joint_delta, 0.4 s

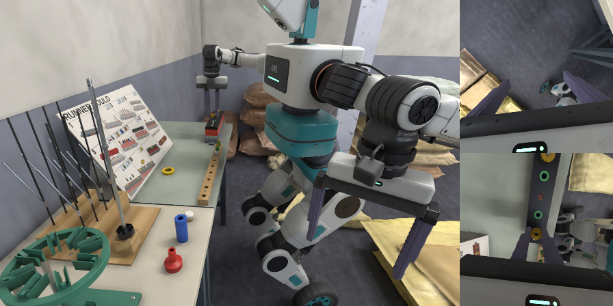R joints 89 73 -78 134 -82 98 -12, 317 -280 125, 0 1 -100, -96 28 1, 27. L joints 107 126 -91 127 -90 106 -134, 179 520 116, 0 0 -100, 71 -71 0, 128. Torso joints 234. Base. Camera 450 772 450, -18 -88 -44, -98 19 1

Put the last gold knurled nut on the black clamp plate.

R485505492504480486497473 B500500500
